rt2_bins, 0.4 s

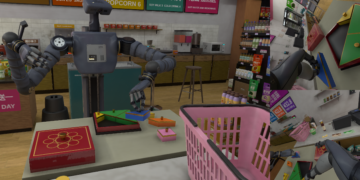R 480 -282 343, 7 86 -50, 99 -13 -9, 96, tips 15 -12 123, 23 106 124, 6 106 125, -10 40 66, -21 39 59. L 633 119 130, 42 4 -91, -17 98 -4, 5, tips 15 -34 124, 24 -53 126, 6 -54 125, -10 -43 56, -22 -42 51. Base. Camera 1569 -222 482, -92 31 -25, 32 95 2

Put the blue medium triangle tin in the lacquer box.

0 128 128 128 128 128 128 0 128 128 128 128 128 128 128 128 128 128 128 128 128 128 128 106 89 128 129 127 70 255 128 128 128 128 128 128 128 128 128 128 128 128 128 128 128 128 128 128
